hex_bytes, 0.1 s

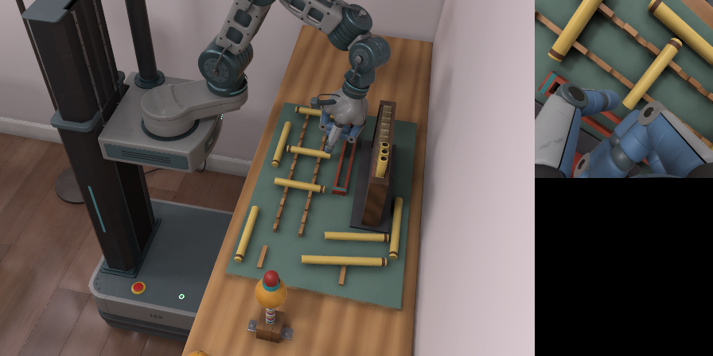R 167 955 1009, -24 97 -6, 34 14 93, 27, tips 0 -20 158, -23 0 94, 0 27 158, 17 0 122. Base. Camera 1877, 0 73 68, 100 -1 0

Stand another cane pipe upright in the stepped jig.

80C81282C7BE83C794D42800800800800800800800800800800800800800800800
